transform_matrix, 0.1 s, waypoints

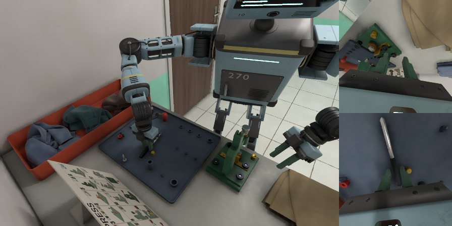R 470 -389 31, 1 0 -100, 20 98 0, 26. L 454 131 124, 23 -52 -82, 91 41 0, 40. Base. Camera 961 -68 701, -71 -29 -64, -34 94 -5
right matrix: -0.979 0.203 0.009 0.470 0.203 0.979 -0.004 -0.389 -0.010 -0.002 -1.000 0.031; gripper: 0.026
left matrix: -0.338 0.912 0.233 0.454 0.749 0.411 -0.520 0.131 -0.570 -0.001 -0.821 0.124; gripper: 0.040
base: 0.000 0.000 0.000

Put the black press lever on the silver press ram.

right matrix: -0.979 0.203 0.010 0.470 0.203 0.979 -0.005 -0.388 -0.011 -0.002 -1.000 0.020
left matrix: -0.338 0.912 0.234 0.454 0.749 0.411 -0.520 0.131 -0.570 -0.001 -0.821 0.124
